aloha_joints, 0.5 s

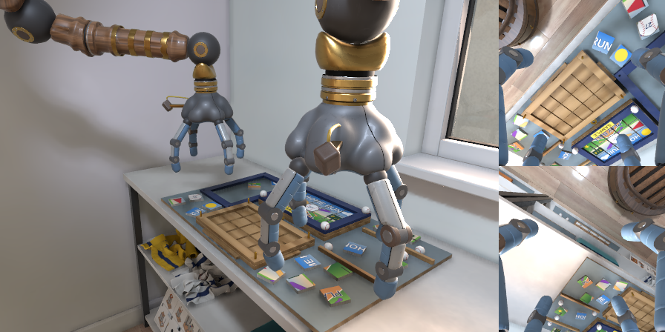R joints 62 76 -127 114 59 -64 -15, 508 -293 255, 0 1 -100, 21 98 1, 152, tips 0 -89 179, 83 0 179, 0 82 179, -82 0 179. L joints 58 46 -99 92 45 -83 -51, 631 257 209, 3 0 -100, 1 100 0, 174, tips 0 98 179, 96 0 179, 0 -96 179, -96 0 179. Torso joints 676. Base. Camera 185 -562 488, 55 78 -31, 82 -58 0
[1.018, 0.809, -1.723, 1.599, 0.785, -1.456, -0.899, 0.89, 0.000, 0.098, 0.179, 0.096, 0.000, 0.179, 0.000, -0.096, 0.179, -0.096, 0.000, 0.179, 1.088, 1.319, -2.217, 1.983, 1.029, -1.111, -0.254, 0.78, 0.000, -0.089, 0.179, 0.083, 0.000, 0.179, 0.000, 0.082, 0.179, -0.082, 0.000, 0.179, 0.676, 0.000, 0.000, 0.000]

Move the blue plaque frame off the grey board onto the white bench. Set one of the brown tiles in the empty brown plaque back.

[1.015, 0.809, -1.721, 1.595, 0.786, -1.455, -0.900, 0.88, 0.000, 0.096, 0.179, 0.096, 0.000, 0.178, 0.000, -0.096, 0.178, -0.095, 0.000, 0.179, 1.211, 1.255, -2.342, 2.012, 0.878, -1.072, -0.161, 0.59, 0.000, -0.072, 0.179, 0.061, 0.000, 0.179, 0.000, 0.061, 0.179, -0.061, 0.000, 0.179, 0.676, 0.000, 0.000, 0.000]
